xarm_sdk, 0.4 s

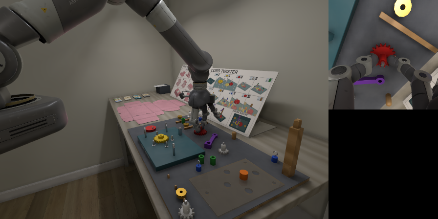R 607 -294 45, 0 0 -100, 99 -14 0, 17, tips 0 -22 175, 30 125 157, 0 18 178, -30 125 157. Base. Camera -63 -547 374, 79 52 -32, 53 -85 -8
arm.set_servo_cartesian([607.0, -294.5, 45.4, 179.9, -0.2, 82.2])
arm.set_gripper_position(93)
arm.move_thumb(0.0, -21.9, 175.4)
arm.move_index(30.3, 124.6, 156.8)
arm.move_middle(0.0, 18.1, 178.1)
arm.move_ring(-30.3, 125.0, 156.7)
base.move(0.0, 0.0, 0.0)

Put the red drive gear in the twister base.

arm.set_servo_cartesian([607.0, -294.6, 50.5, 179.8, -0.1, 82.2])
arm.set_gripper_position(0)
arm.move_thumb(0.0, -15.4, 173.8)
arm.move_index(30.3, 117.5, 163.0)
arm.move_middle(0.0, 6.9, 174.7)
arm.move_ring(-30.3, 117.9, 163.3)
